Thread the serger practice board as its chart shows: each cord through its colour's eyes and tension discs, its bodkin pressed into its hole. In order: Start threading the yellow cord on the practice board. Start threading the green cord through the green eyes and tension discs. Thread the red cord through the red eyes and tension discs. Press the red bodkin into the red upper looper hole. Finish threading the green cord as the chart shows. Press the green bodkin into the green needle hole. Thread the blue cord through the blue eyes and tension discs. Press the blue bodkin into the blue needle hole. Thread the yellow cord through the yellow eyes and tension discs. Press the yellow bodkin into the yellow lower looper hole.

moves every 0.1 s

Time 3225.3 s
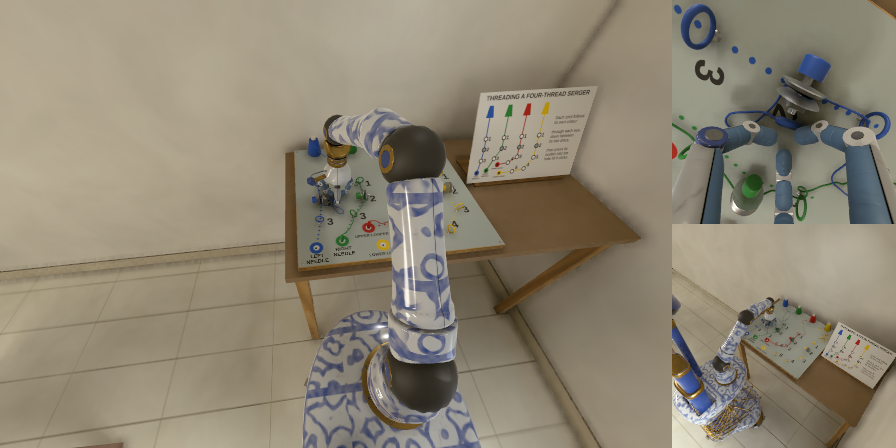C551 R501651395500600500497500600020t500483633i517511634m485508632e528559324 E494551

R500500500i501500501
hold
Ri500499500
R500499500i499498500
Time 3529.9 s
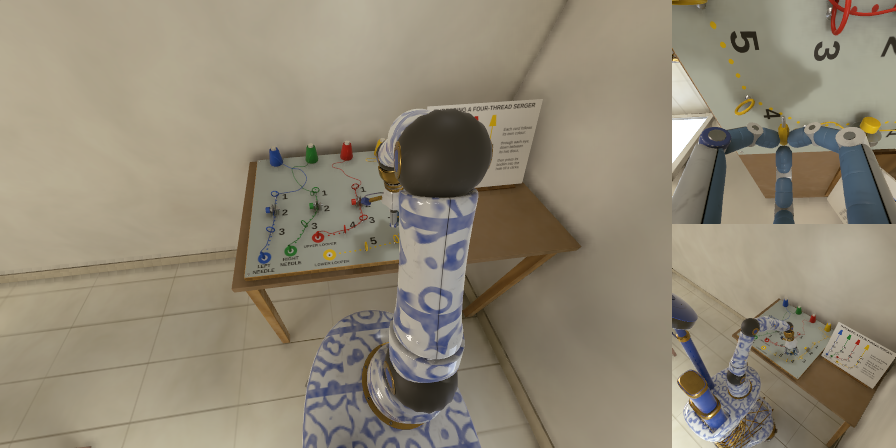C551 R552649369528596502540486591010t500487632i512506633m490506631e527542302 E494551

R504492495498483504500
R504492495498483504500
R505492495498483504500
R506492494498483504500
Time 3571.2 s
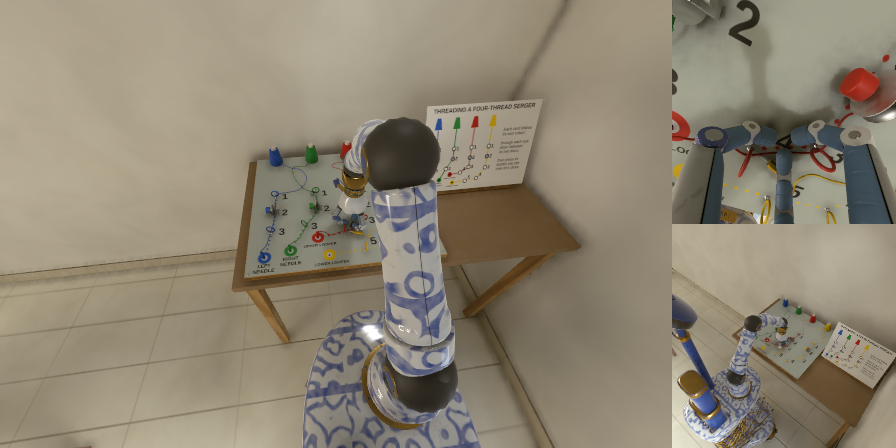C551 R514663376500600500600500507018t500483633i515508633m485508633e519550312 E494551

R500494500
R500488499499501500500
R501487497500507500500
R502489496500514500500
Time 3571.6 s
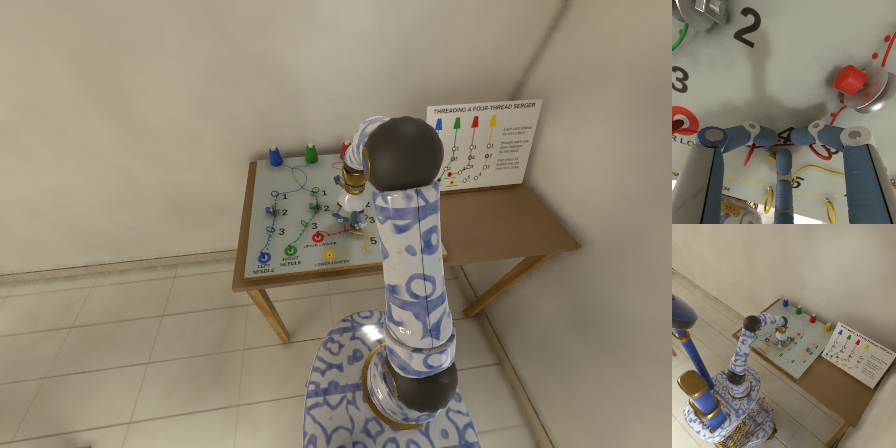C551 R514659375500600500600500503018t500483633i515508633m485508633e520548310 E494551

R502490495500518500500
R502490495500519500500
R502492494499518500500
R502493494499518500500
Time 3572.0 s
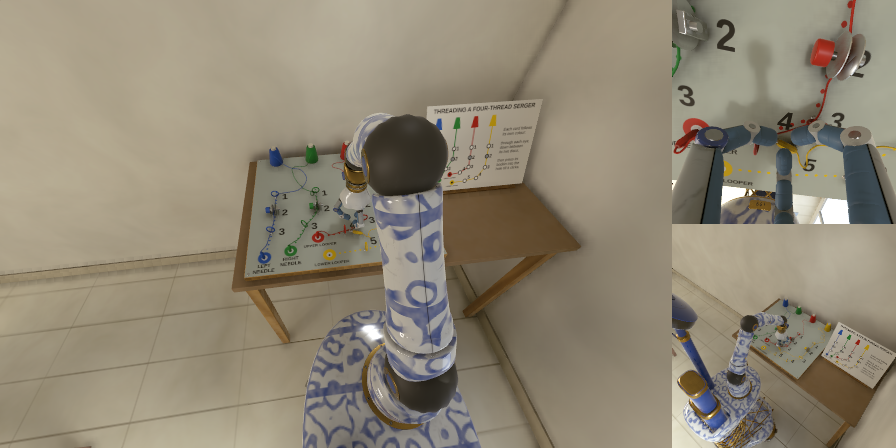C551 R515655373500600500597500475018t500483633i515508633m485508633e519546307 E494551

R502494495500518500500e502496494
R502496494500518500500
R502499494500518500500
R502503495500517500500
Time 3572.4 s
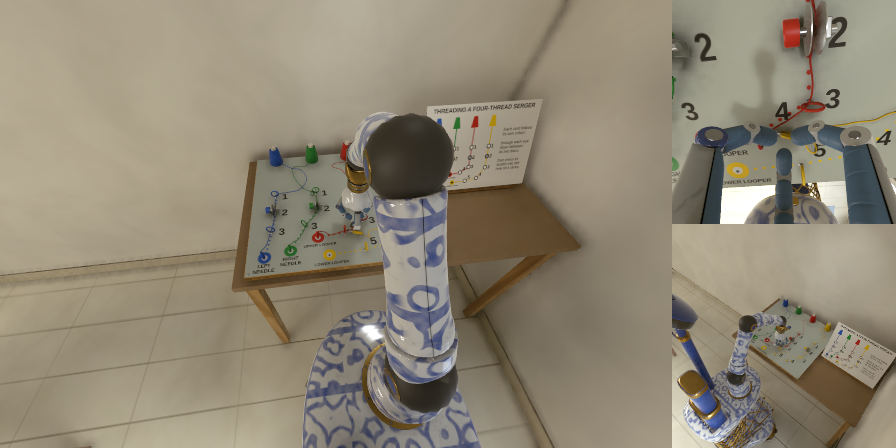C551 R516653370500600500586500450018t500483633i515508633m485508633e519544304 E494551

R501513496500515500500
R502521496500512500500
R501515497500507500500
R500505499
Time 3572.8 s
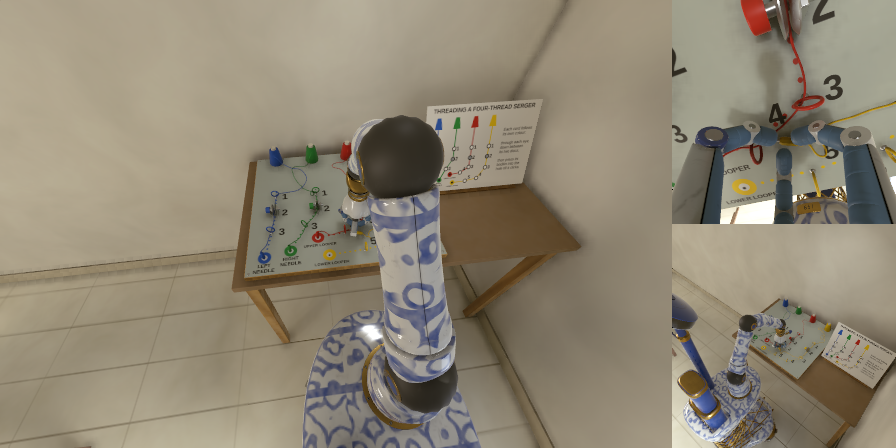C551 R516660369500600500576500435018t500483633i515508633m485508633e517546306 E494551

hold
hold
R500499497
R500500495
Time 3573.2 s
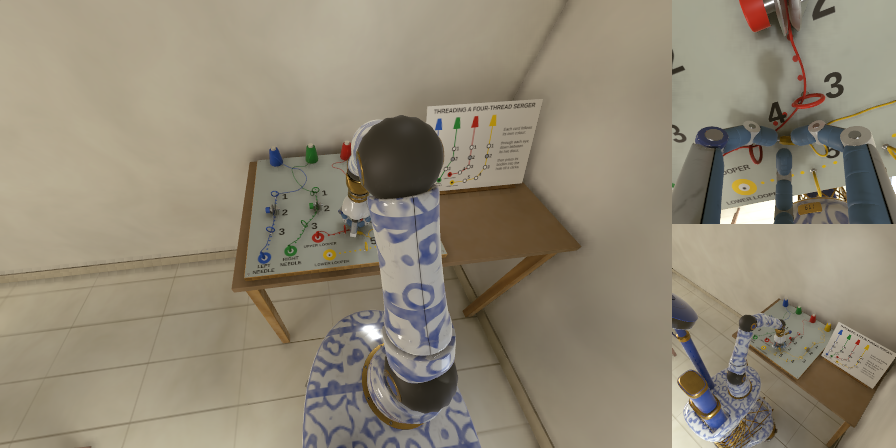C551 R516660368500600500576500435018t500483633i515508633m485508633e517545305 E494551

R500506497
R500510499
R500508500
hold
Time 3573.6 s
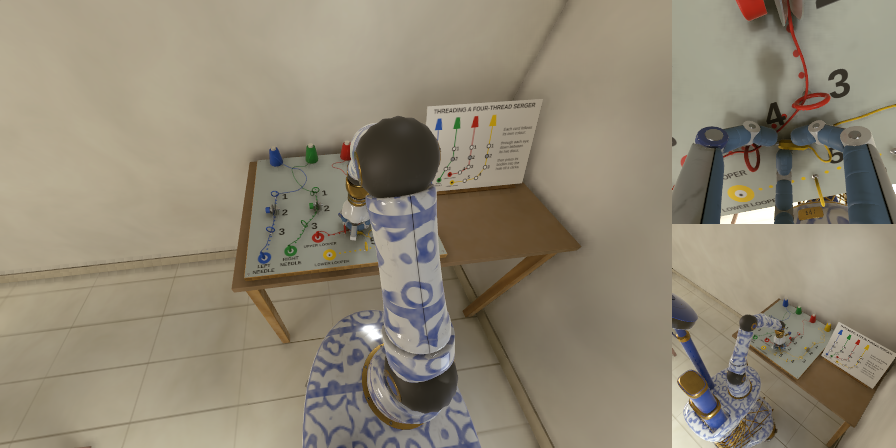C551 R516663368500600500576500435018t500483633i515508633m485508633e517546307 E494551

hold
hold
hold
R500494500
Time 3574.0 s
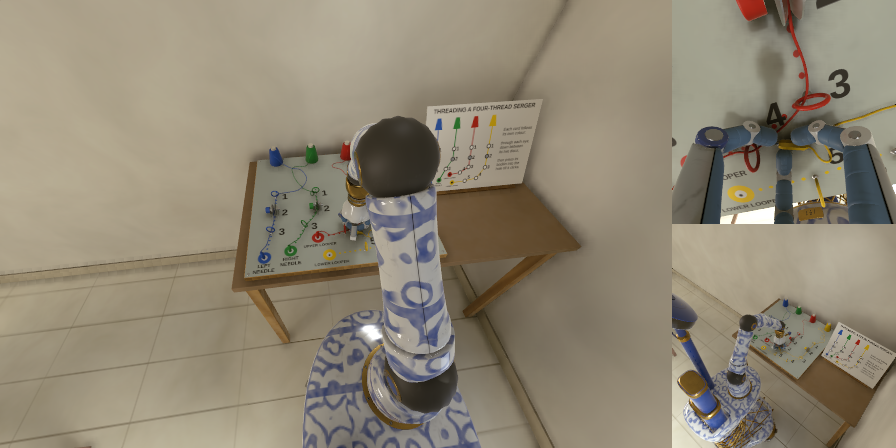C551 R516663367500600500576500435018t500483633i515508633m485508633e517546307 E494551

R500489499
R500491498
R500498497
R501506498
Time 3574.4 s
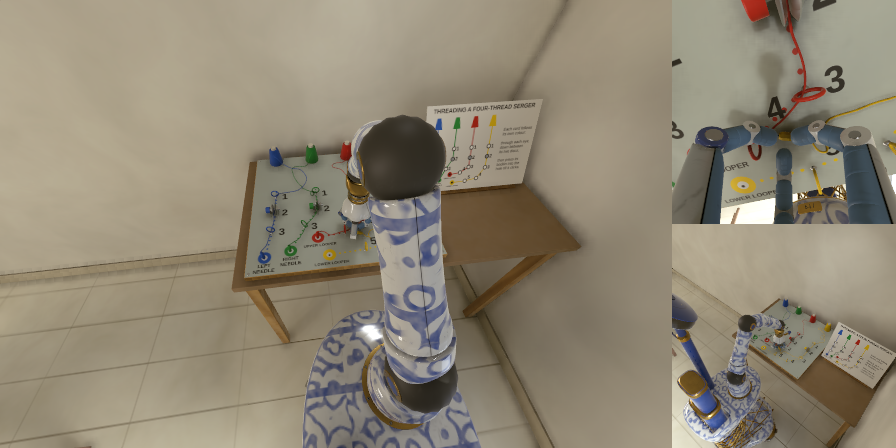C551 R516660367500600500576500435018t500483633i515508633m485508633e517545304 E494551

R501510499
R500507500
hold
R500500500
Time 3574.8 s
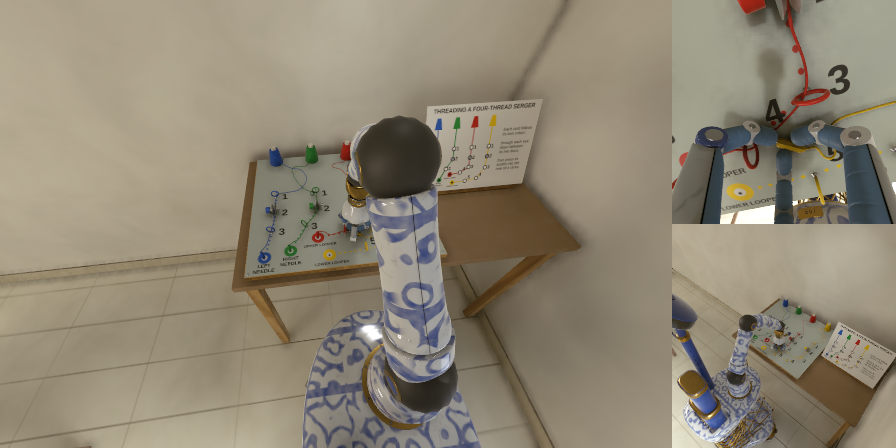C551 R516663367500600500576500435018t500483633i515508633m485508633e517546306 E494551

hold
hold
hold
hold
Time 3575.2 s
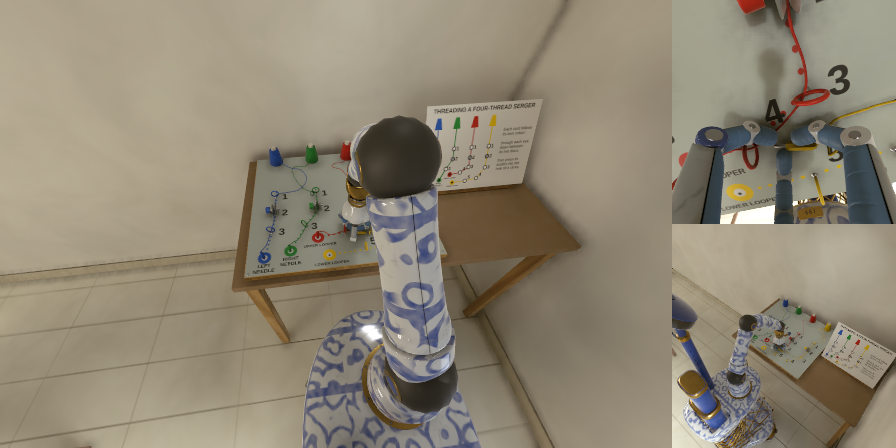C551 R516663367500600500576500435018t500483633i515508633m485508633e517546306 E494551

hold
hold
R500494500
R500489500500501500500
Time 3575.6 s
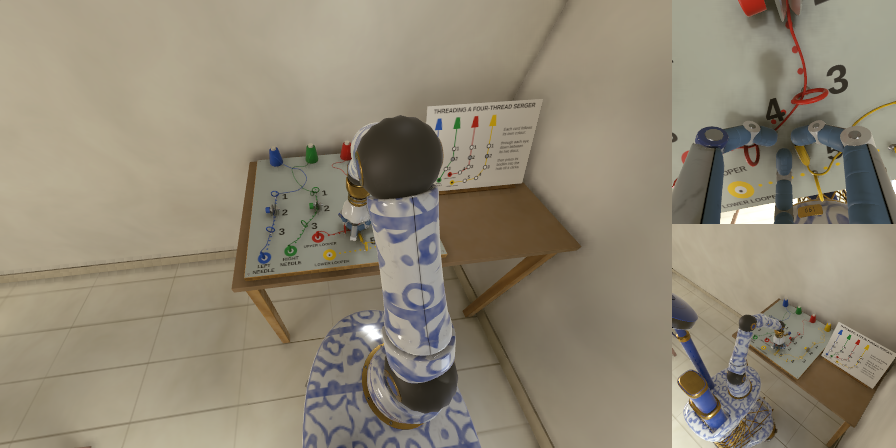C551 R516661367500600500576500435018t500483633i515508633m485508633e517546305 E494551

R501491498500508500500
R503497496499514500500
R504500495499517500500
R503501495500516500500
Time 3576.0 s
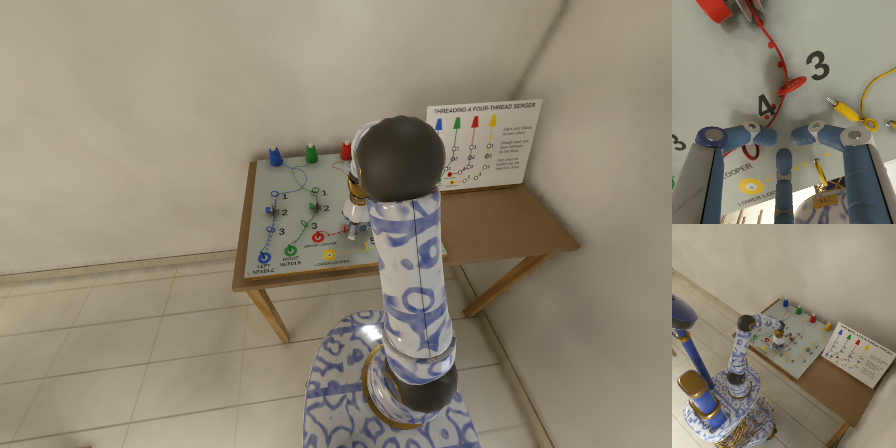C551 R517660365500600500561500421018t500483633i515508633m485508633e517544303 E494551

R502506497500510500500
R501510499500503500500
R500508500
hold
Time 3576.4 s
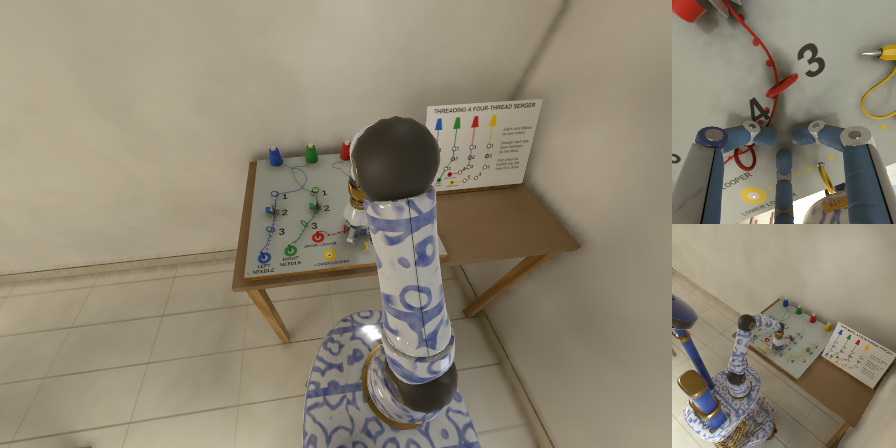C551 R517663364500600500556500417018t500483633i515508633m485508633e516545305 E494551

hold
hold
hold
hold
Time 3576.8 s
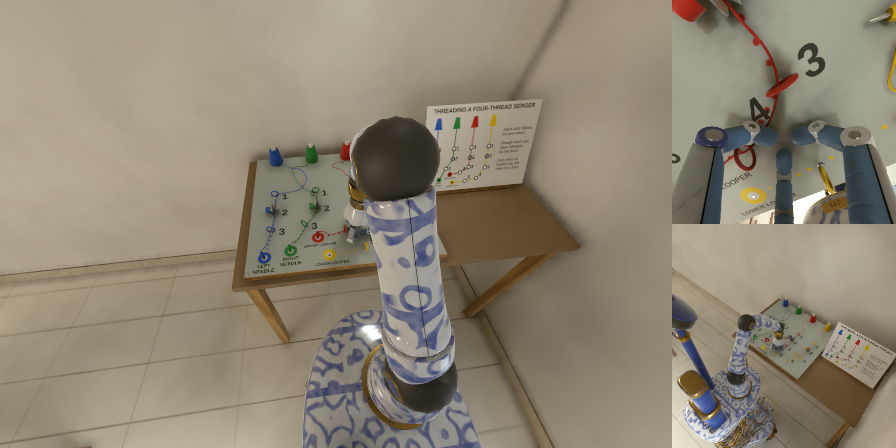C551 R517663364500600500556500417018t500483633i515508633m485508633e516545305 E494551

hold
R500494500
R500489500
R501491500
